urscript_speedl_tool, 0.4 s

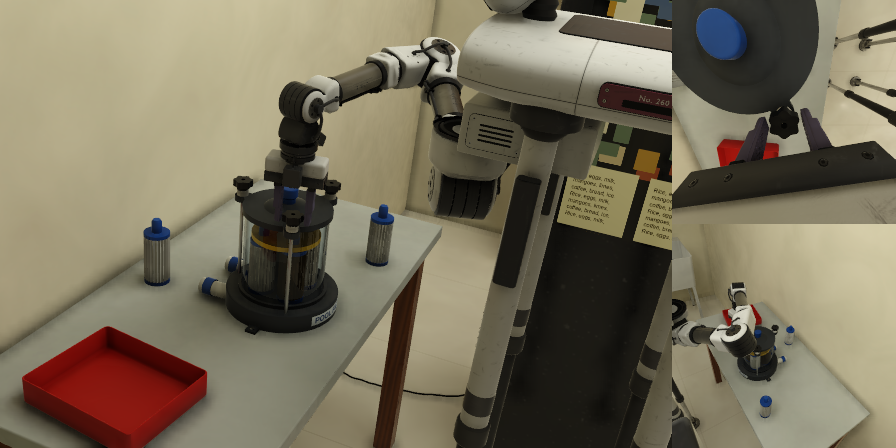R -23 624 1311, 0 100 1, 98 0 -18, 46. Base. Camera 880, 4 43 90, 100 -9 0

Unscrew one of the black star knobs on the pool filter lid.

speedl(in_tool([0.000, -0.001, 0.000, 0.00, 0.00, -0.26]), a=5)
rq_move(255)
set_base([0.000, 0.000, 0.000])
